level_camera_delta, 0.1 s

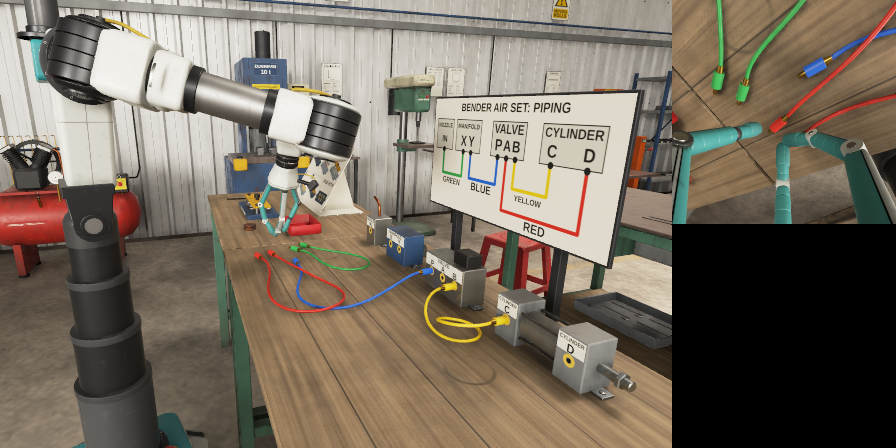R -172 338 1148, -21 95 22, -68 1 -73, 17, tips 0 -35 199, 5 1 198, -4 1 198. Camera 419, 0 27 96, 100 0 0

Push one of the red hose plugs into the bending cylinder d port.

R487518508501503503485t500500499i495499498m504500499
